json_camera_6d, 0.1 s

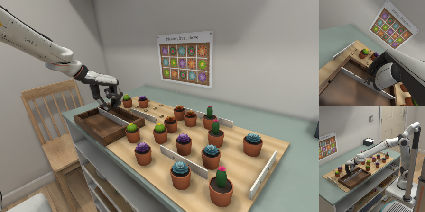R -227 0 826, 17 88 44, 73 -41 55, 11, tips 21 51 176, 34 83 178, 9 83 178, -14 59 83, -31 58 75. Base. Camera 375, -10 -92 -39
{"arm": {"position": [-0.227, 0.000, 0.826], "rotation": [-0.664, -0.229, 0.712, 0.729, -0.410, 0.548], "gripper": 0.011, "thumb": [0.021, 0.051, 0.176], "index": [0.034, 0.083, 0.178], "middle": [0.009, 0.083, 0.178], "ring": [-0.014, 0.059, 0.083], "little": [-0.031, 0.058, 0.075]}, "base": [0.000, 0.000, 0.000]}

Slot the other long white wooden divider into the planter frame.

{"arm": {"position": [-0.178, -0.019, 0.810], "rotation": [-0.671, -0.229, 0.705, 0.725, -0.401, 0.560], "gripper": 0.012, "thumb": [0.021, 0.050, 0.176], "index": [0.034, 0.083, 0.178], "middle": [0.009, 0.083, 0.178], "ring": [-0.014, 0.057, 0.088], "little": [-0.030, 0.056, 0.082]}, "base": [0.000, 0.000, 0.000]}
